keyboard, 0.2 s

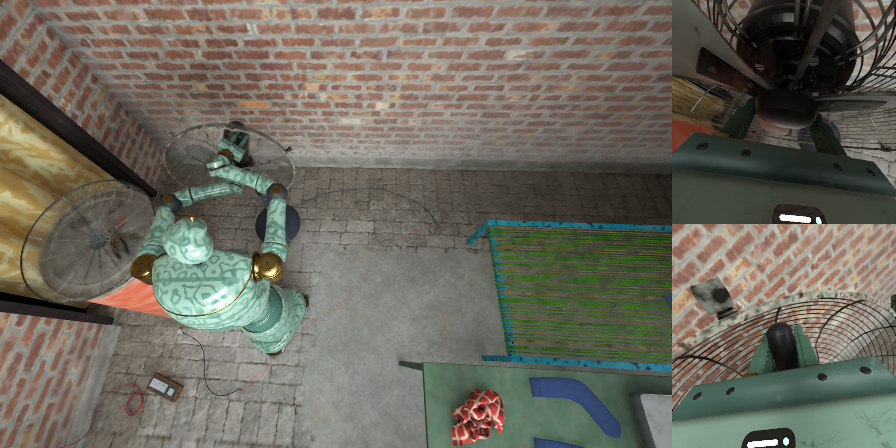R -483 1074 933, 36 11 93, 83 41 -37, 28. L -616 1335 897, -36 59 73, 89 45 8, 72. Base. Camera 2359, -4 91 40, 100 4 0

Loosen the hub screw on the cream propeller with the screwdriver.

R> k1 e2 x28 L> x8
